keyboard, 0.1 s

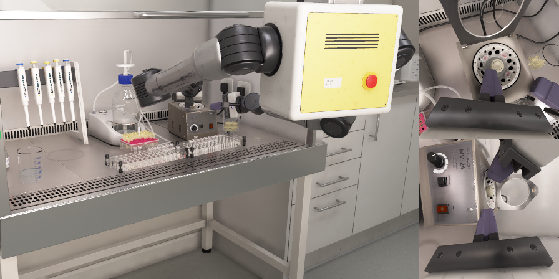R 31 420 1941, -89 16 43, -15 -99 7, 0. L -74 407 1930, -8 65 76, 100 4 8, 0. Base. Camera 550, 1 28 96, 100 -3 0

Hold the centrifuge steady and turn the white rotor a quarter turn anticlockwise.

L> d5 k1 q1 z2
